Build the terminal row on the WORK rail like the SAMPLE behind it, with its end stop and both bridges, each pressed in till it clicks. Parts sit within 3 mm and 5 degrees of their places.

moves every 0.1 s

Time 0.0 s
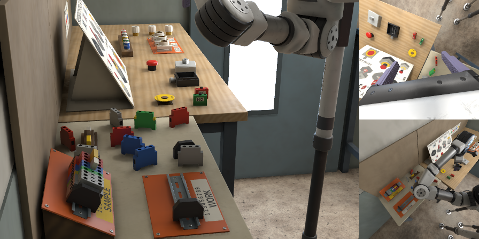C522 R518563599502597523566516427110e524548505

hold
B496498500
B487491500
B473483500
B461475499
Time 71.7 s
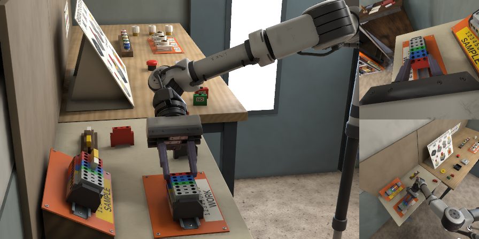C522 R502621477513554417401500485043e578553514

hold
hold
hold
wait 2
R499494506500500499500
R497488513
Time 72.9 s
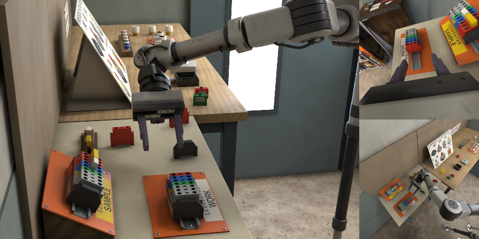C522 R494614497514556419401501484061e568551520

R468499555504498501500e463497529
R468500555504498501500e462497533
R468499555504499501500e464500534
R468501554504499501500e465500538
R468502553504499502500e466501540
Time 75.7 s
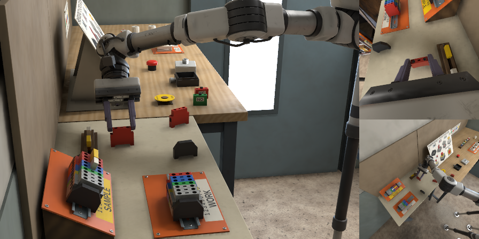C522 R468622539515565426402500480044e539558549

hold
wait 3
R501493498
R504486495
R512484483500501500500
R520486469
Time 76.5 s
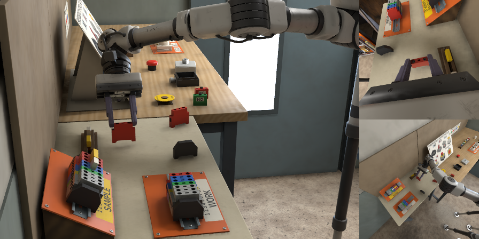C522 R470618536515565426402500481043e542554546

R528491455
R533494449500501500500
R536498446
R536499445500501500500
R536500445500501499500
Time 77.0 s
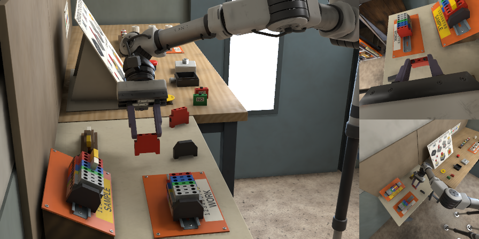C522 R486615510513565425402500483043e560547528

R535501446500502499500
R530501453
R524502461500501500500
R517503471
R511503479
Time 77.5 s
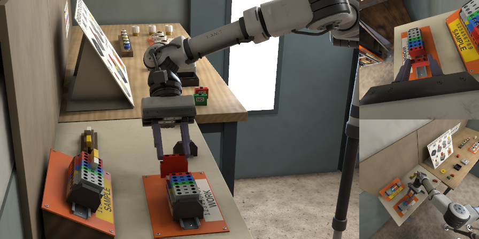C522 R500616487512565425401500485043e576544518

R506503489
R503502495
R500501498
hold
hold
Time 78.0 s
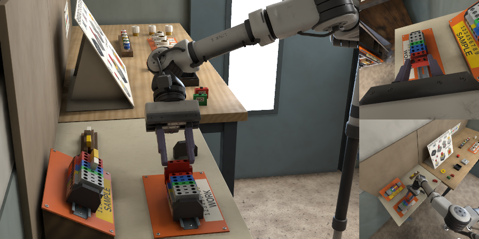C522 R501617484512565425401500485043e578544517

R500500501
hold
hold
hold
R501502496
R502504493
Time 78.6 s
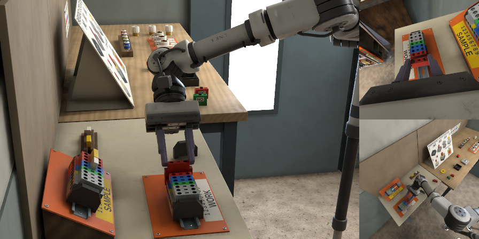C522 R502617483512565425401500485043e578544517

R502505491
R501505493
R501505495
R501506498
R501509499
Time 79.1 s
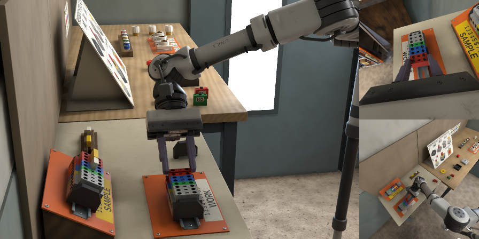C522 R502620481512565425401500485043e578546516

R500513500
R500516500
R500519500
R500519500
R501518500
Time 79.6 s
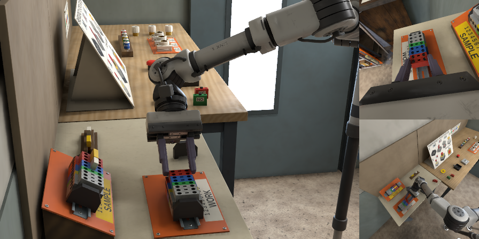C522 R502621480512563423401499485044e577547516

R501511500
R501504501
R500501501
R500499501
hold
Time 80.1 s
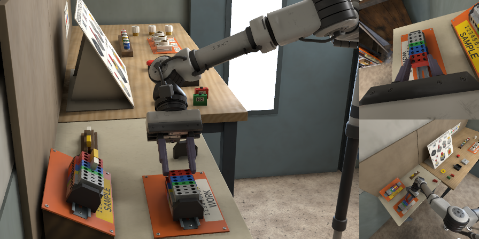C522 R502621480512565425401500485043e578546516

R500498501
hold
hold
R500500500500500500500
hold
hold
hold
R500500500500500500512
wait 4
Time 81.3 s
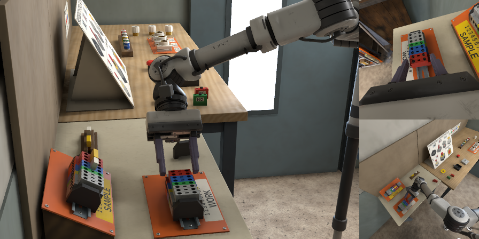C522 R502621480512565425401500485055e578546516

hold
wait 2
R500494507
R499488514500501500500
R498486525500506499500e506490501
R499489532500511499500e512499495
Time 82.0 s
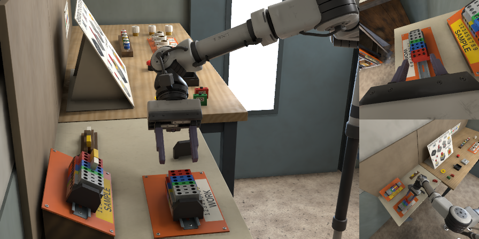C522 R502616488508565424400500490055e579544517

R500494523500508500500e514515489
R500498508500503500500e512529486
R500501500e508536487
Re508537489
Re505538492
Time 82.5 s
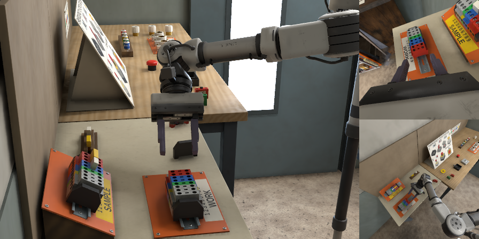C522 R502615492504565424400500496055e584557511

Re505537494
Re505536495
R500501504500504500506
R500499516500516500500
R501497526500526500500
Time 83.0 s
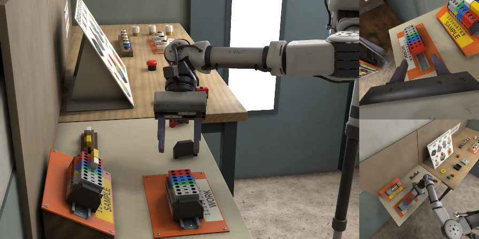C522 R502615496493565424400500510061e589567508

R502497529500530500500
R501499528500531500500
R501500528500531500500
R501499528500531500500e540528493
R501500528500531500500e540530494
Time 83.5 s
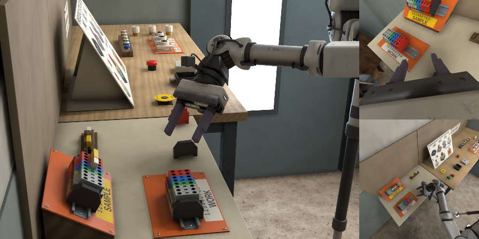C522 R503614511454565439421501561061e608568504

R501501527500531501500e540514497
R501499527500531500500
R501500528501530500500
R501500528501530500500
R501501527500531500500
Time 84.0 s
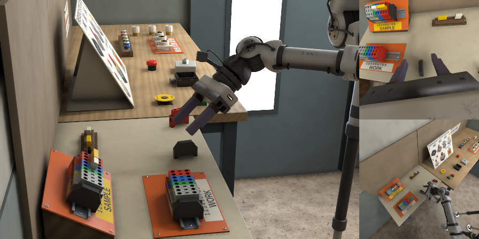C522 R504614526429564472464500593061e626571504

R501501527500531500500e524484504
R501501528501531500500e518475504
R501502528501531500500e509464505
R502501527501531500500e501458506
R501501525501528500500e493458506
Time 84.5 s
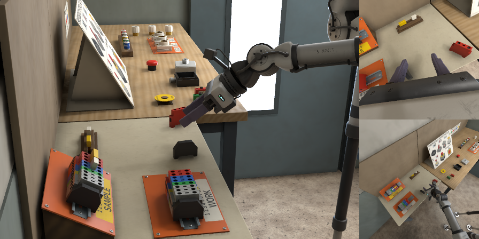C522 R505614540424564514518500598061e634557506

R500500522500525500500e493486501
R500501523500526500500e495526495
R501501526500530500500e494553492
R501501529501532500500e487557493
R501501530501532500500e479548495
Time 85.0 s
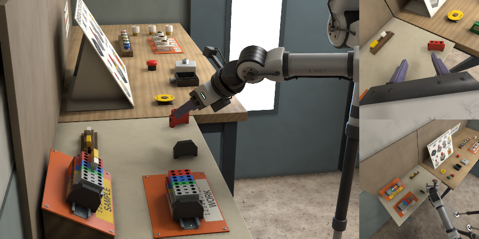C522 R505614553440563549563500578061e630568505

R501502532500528500500e475533497
R500503532500523500500
R499503528500515500500
R499505522500507500500
R499505514
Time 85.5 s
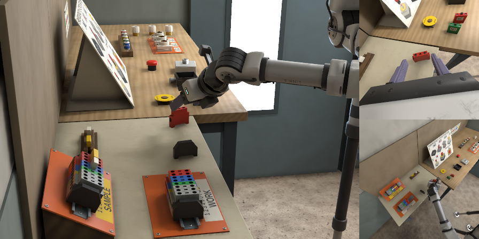C522 R505616567456563564582500557061e619579504

R499504507
R499502502
hold
hold
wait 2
R497504504
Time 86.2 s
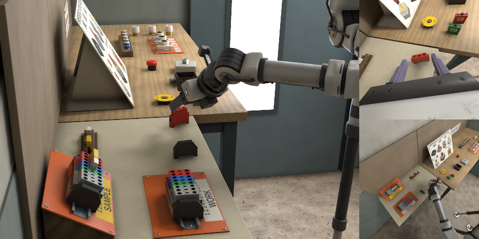C522 R505617568456563564582500557061e618579504

R494508508
R493510510500499500500
R494509509
R497506506
R498504503
